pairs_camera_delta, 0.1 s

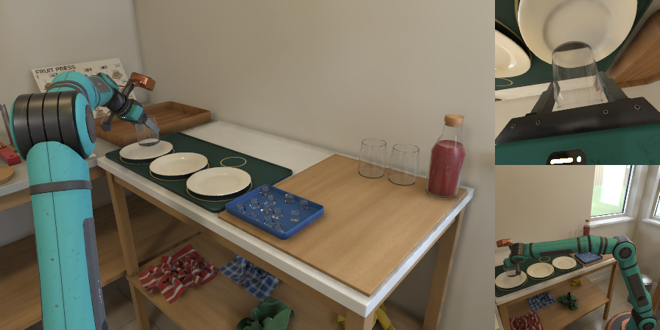R -354 -131 1337, 44 46 78, -80 -21 57, 76. Camera 500, -4 -92 -40

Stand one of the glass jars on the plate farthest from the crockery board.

position x=-15 y=+10 z=+10 rotation rx=+0.1 ry=-0.1 rz=+0.1 grip=-10
